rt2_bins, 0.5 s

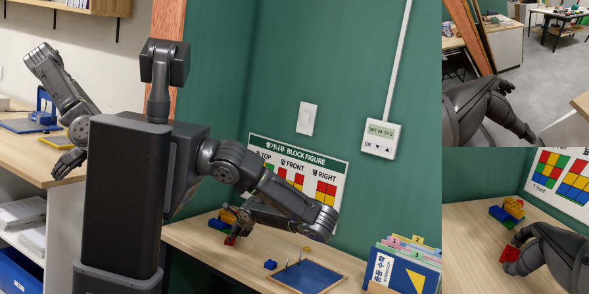R 439 -162 24, 2 38 -92, 100 -3 0, 36, tips 13 15 104, 20 63 105, 6 64 105, -8 34 55, -18 33 50. L 289 415 196, 42 40 -82, 85 -48 21, 81, tips 13 10 103, 18 -89 104, 3 -89 105, -11 -90 102, -24 -88 86. Base. Camera -1241 -542 790, 93 26 -25, 29 -95 12

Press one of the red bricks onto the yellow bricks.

0 128 128 127 128 129 128 167 128 128 128 128 127 128 128 123 128 128 128 128 128 128 128 128 128 128 128 128 128 0 128 128 128 128 128 128 128 128 128 128 128 128 128 128 128 128 128 128
